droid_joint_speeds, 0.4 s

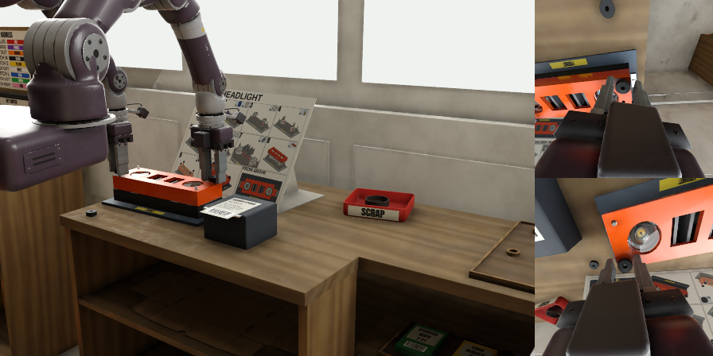R joints 0 47 29 71 -1 33 -167, 519 -187 93, 0 -1 -100, 21 98 -1, 35. L joints -14 45 31 72 0 31 167, 499 76 94, 1 0 -100, 47 88 0, 35. Torso joints 851. Base. Camera -675 -856 470, 88 39 -27, 40 -92 -1

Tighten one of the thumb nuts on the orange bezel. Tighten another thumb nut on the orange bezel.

[0.00, 0.00, 0.00, 0.00, 0.00, 0.01, -0.01, 1.00, 0.00, 0.00, 0.00, 0.00, 0.00, 0.01, 0.01, 1.00, 0.000, 0.000, 0.000, 0.000]
